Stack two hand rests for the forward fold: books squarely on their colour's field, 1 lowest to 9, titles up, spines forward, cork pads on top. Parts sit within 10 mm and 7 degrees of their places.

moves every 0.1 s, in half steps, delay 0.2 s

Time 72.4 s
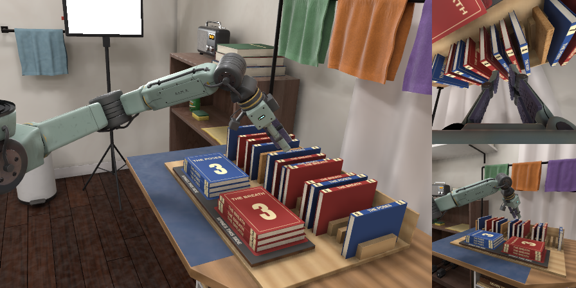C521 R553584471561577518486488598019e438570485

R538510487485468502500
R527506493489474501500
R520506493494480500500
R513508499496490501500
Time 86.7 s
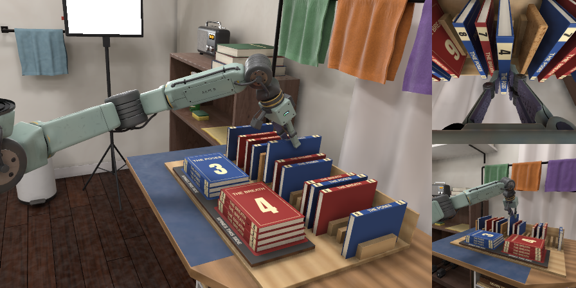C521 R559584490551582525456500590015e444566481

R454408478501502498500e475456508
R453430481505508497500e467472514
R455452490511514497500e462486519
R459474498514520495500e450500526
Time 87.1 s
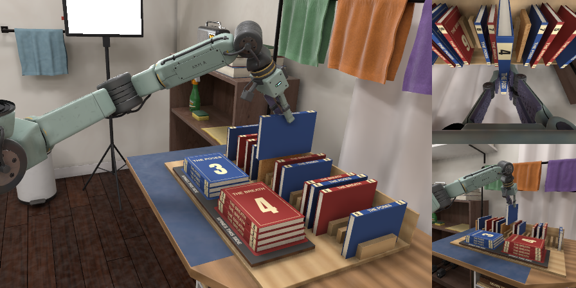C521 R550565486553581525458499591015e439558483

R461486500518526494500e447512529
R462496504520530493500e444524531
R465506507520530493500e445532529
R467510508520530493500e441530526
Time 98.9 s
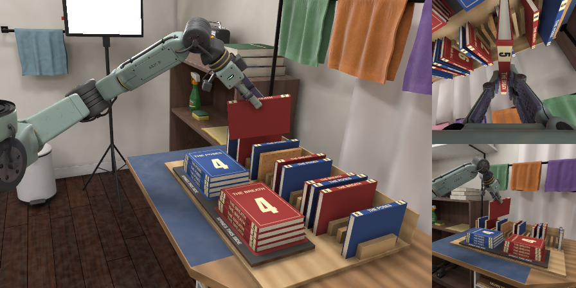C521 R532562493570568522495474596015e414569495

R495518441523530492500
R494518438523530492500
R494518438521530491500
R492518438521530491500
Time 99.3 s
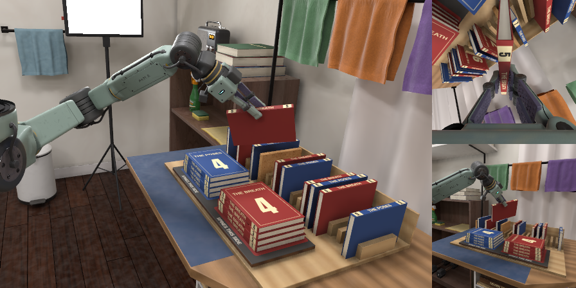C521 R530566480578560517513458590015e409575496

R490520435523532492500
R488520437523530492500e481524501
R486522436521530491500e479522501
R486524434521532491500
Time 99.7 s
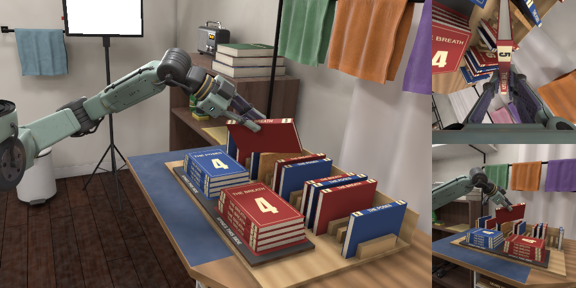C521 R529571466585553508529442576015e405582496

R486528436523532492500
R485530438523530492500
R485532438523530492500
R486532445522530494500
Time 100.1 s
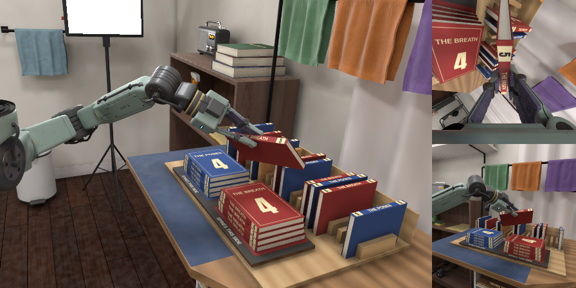C521 R526577452588547496540428557015e402588496

R487532449522530495500
R489530456520528495500e488508499
R491528463518524496500
R493520473513518497500
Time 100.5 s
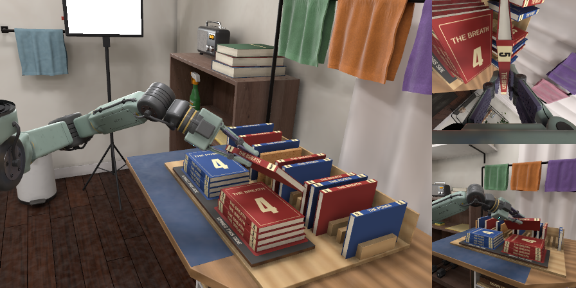C521 R523584441588545484547419534015e399592495

R494516482509512498500
R496514491504506499500
R499514498
R500510500
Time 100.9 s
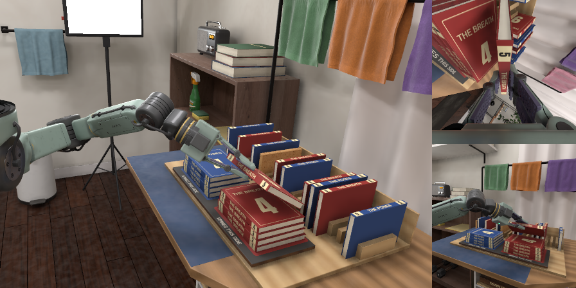C521 R522588437587545479549416524015e398593495

hold
R500498500501500498500
hold
R500500500
R500512500
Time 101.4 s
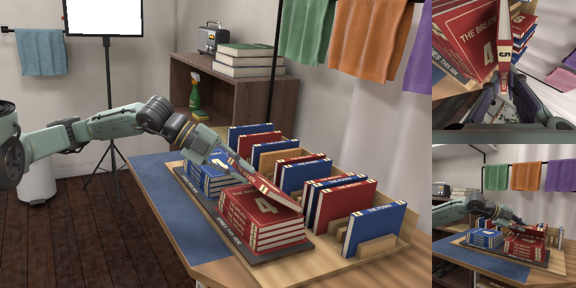C521 R522589437587545479549416523015e398594495

R501524502498502499518
R501520502
hold
hold
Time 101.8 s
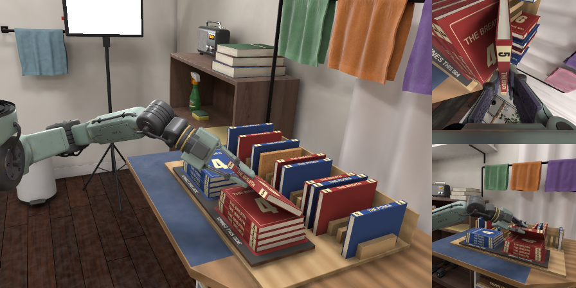C521 R522593437587545477549416524020e397597495

hold
hold
R498502499
R492512498498500506500
R487526494495500511500
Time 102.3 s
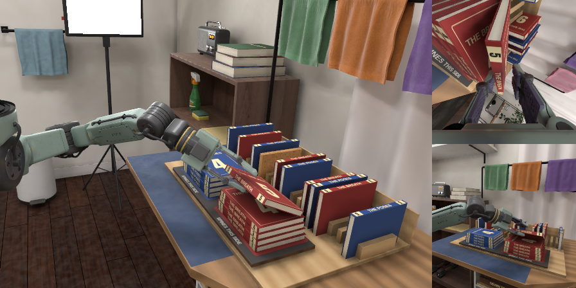C521 R522593437587544477549416524033e396597494

R484534492494500513500
R480536491495500511500
R476530489496500507500
R474520487e480508497
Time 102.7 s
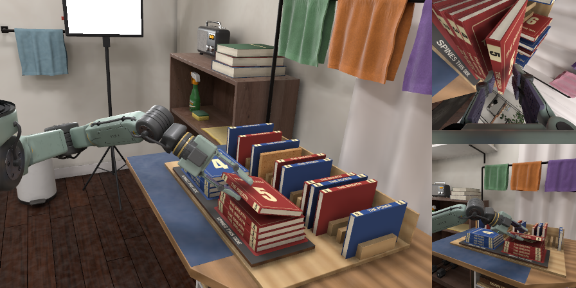C521 R519600435583551476556421527033e395599494

R482512483e488506499
R492506481e504502499
R513500491
R528492505
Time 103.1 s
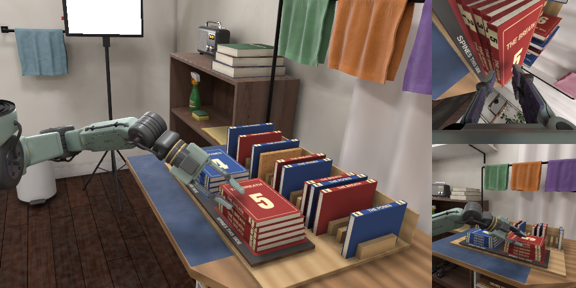C521 R515603432582551475557422527033e393600494

R517488507
R497484503500498500500
R487478511493494504500
R487476527485488510500
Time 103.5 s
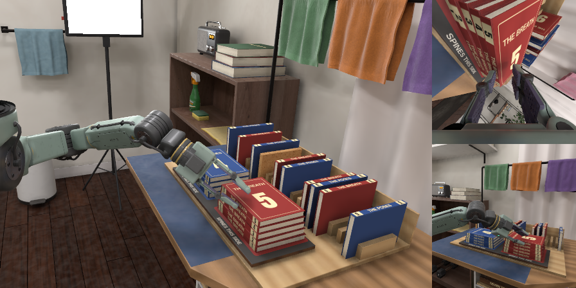C521 R518600433582551476557422528033e396598494

R492474547477482515500
R494472561475478516486
R497470574475476516500e484476504
R501470583475474516500e486474505
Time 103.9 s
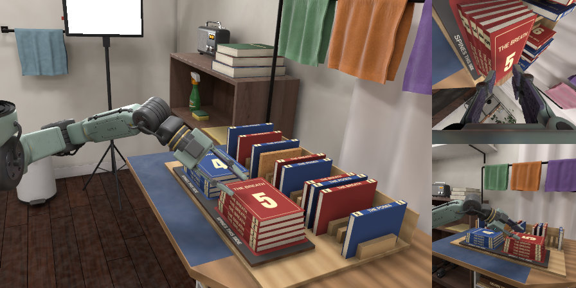C521 R516595442580556477559433545033e393595495

R505472592477472515500e488474505
R505476599477470515500e493474504
R508476603480468513500e497472503
R511478606482468512500e499472504
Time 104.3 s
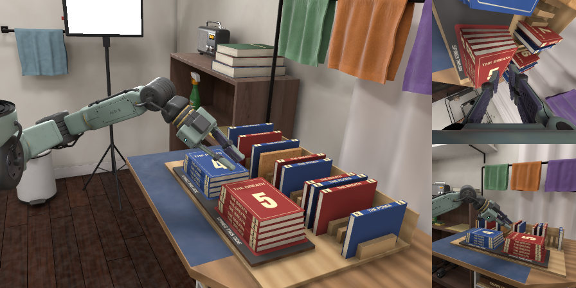C521 R516589461577561483554450568019e390590496

R513482607482468512500e507470504
R513486609482466512500e512474503
R515488609485464510500e516474502
R517492608485464509500e516468502
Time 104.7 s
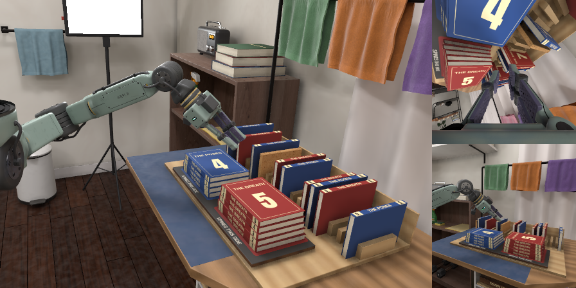C521 R518585484574566492540466585019e392584497

R517496608485464509500
R517498608487464509500
R516500604487464509500
R517504600488464507500
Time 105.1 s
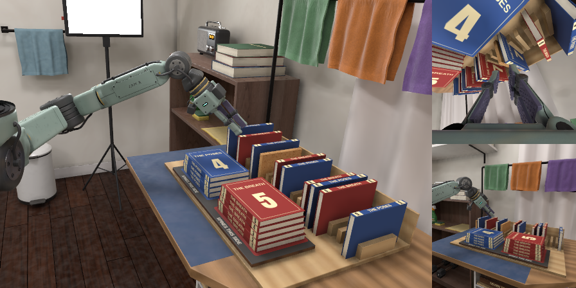C521 R522584508570571503518479596019e397578497

R517506593488462507500e538472496
R515508585488462507500e535468495
R513508576490462506500
R513508570490464506500
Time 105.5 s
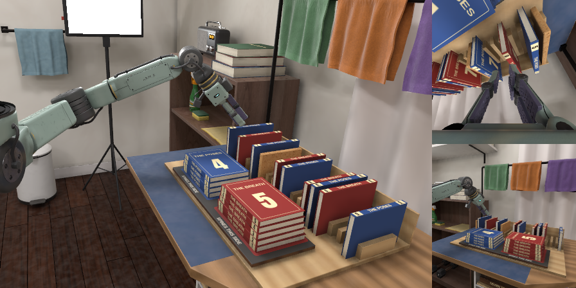C521 R525585528563576513492490599019e406572496

R511512559488464505500
R511508546490464506500
R507506535493468504500
R505504522495478503500
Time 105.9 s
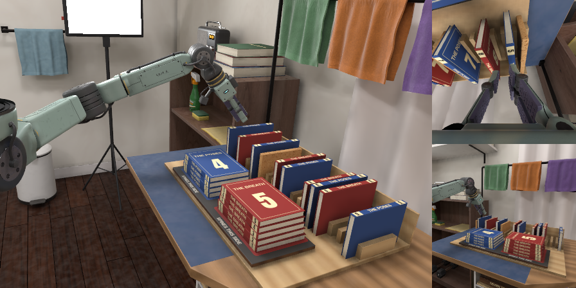C521 R527587541555581522466498594019e415568494

R503508511498488501500
R507510506
R506508502500500500500
hold
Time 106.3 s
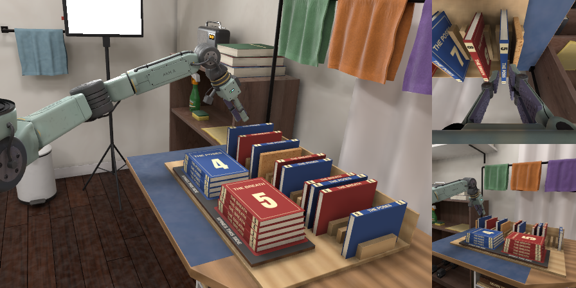C521 R528588544552582525456500590019e418567493

hold
hold
R505510503
R513522506
R524536511
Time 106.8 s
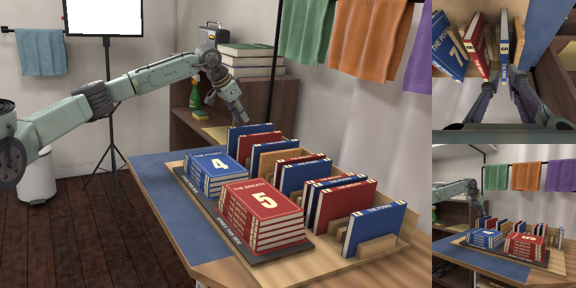C521 R528589544552582525457500590019e419567493

R532544513
R524538511
R514524508
R505510503
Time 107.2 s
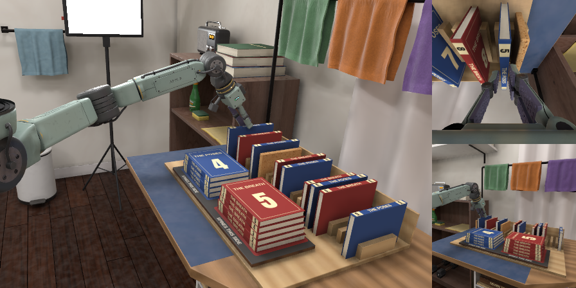C521 R534597547552582524457500590019e425571491

hold
R500500500
R499500502500500500488
Re500494500
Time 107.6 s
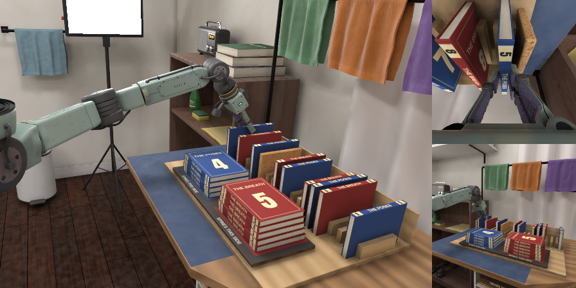C521 R535599547552582525457500590019e426572491

hold
R500498500
hold
hold
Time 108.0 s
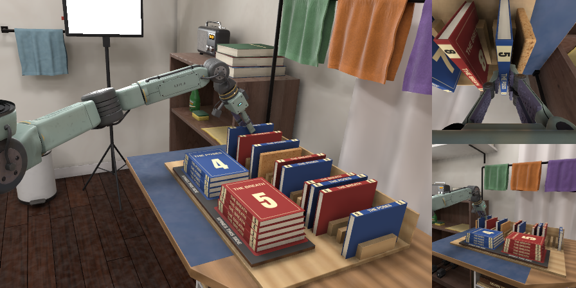C521 R535599547552582525457500590015e426571491

R500496500
R500486500
R499472498
R495452497
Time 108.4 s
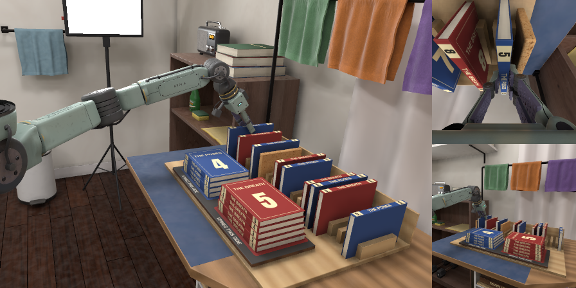C521 R535599548552582525457500590015e426570491

R489434495
R482418491e490456497
R473412487e484452500
R461408482e470454503
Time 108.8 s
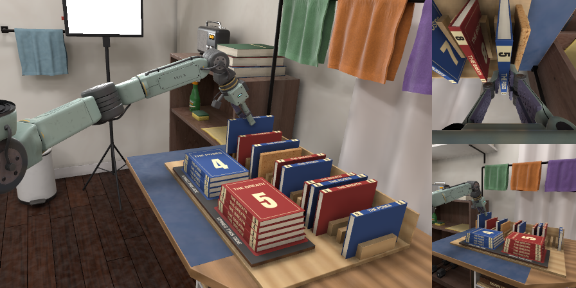C521 R533588547552582525457500590015e426564490

R454412478e462460504
R457428476504506499500e455472507
R463446476509512496500
R470468473512518495500
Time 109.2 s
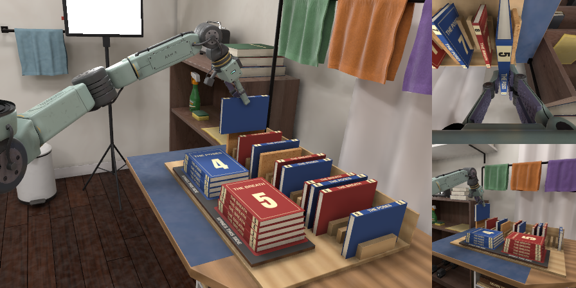C521 R525568542552582525457499590015e418555491

R472480472516524494500
R477492469519528492500
R481500470519528492500
R483508469520530493500e447530511
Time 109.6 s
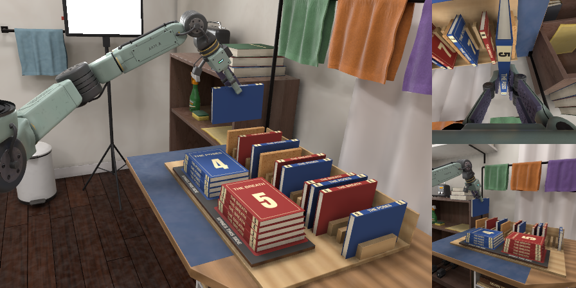C521 R518562536559577526471490595015e405558494

R482510466522532494500e446534509
R483512464520532493500e455538507
R484514465521532491500e457542505
R484516465521530491500e460542504
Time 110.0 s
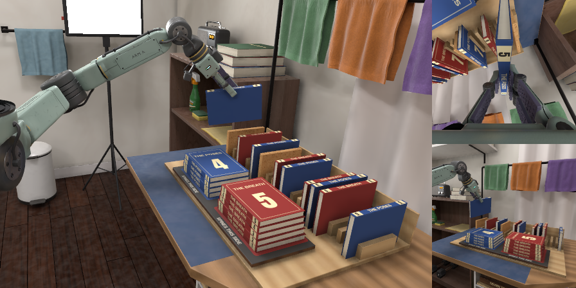C521 R515563529568569523492476597015e394566496

R481516464523530492500e460542502
R481516462522532494500e461544500
R481518462520532493500e466544497
R479518461521530491500
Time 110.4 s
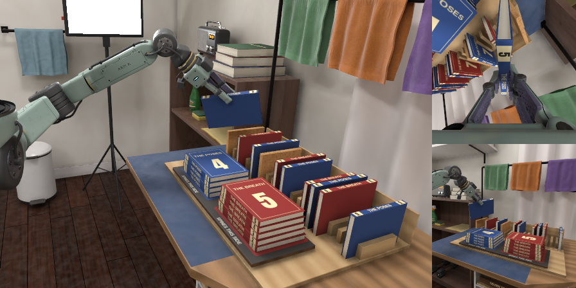C521 R511567521577561518511460591015e385575497

R475520460521530491500
R476522458523532492500
R476522458523532492500
R476524458521532491500
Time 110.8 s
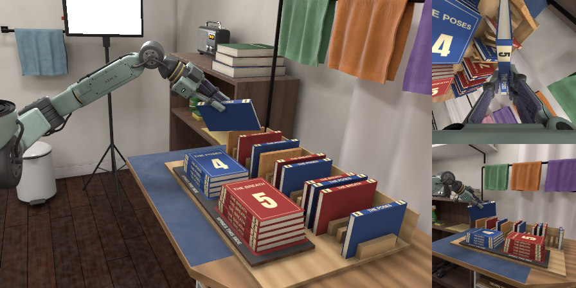C521 R506571513584554508528445578015e378586495

R476526458520532493500e475550485
R477530461522532494500e473544485
R477530463523530492500
R478530465521530491500
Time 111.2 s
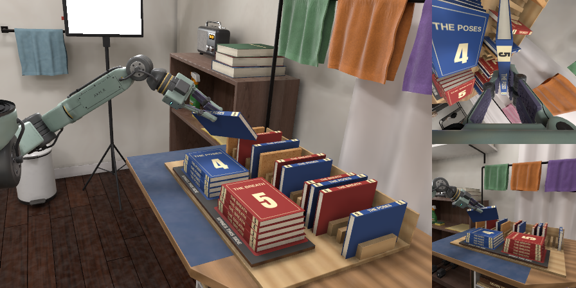C521 R501577504587549497541431559015e372597492

R482528468520530493500
R483528471520528495500
R486524476518524494500
R490518483514518495500
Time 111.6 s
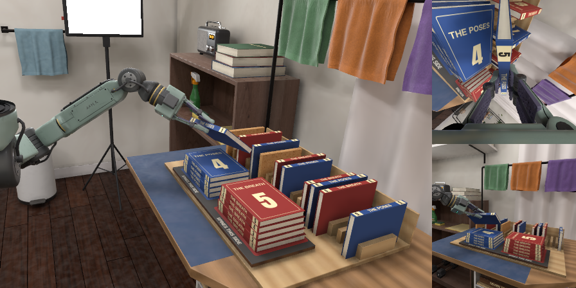C521 R497584496588545485548420537015e370607488

R494512490509512496500
R497512495
R498514499
R498510499
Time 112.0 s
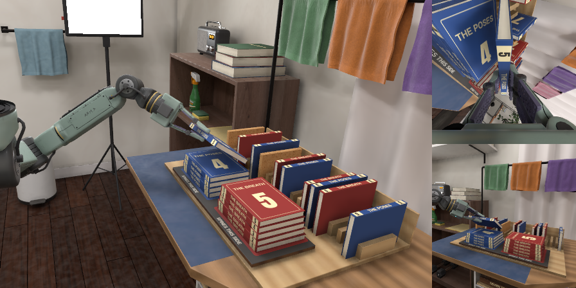C521 R495587493587545478549416524015e369611486

hold
hold
hold
R502512501e497502497
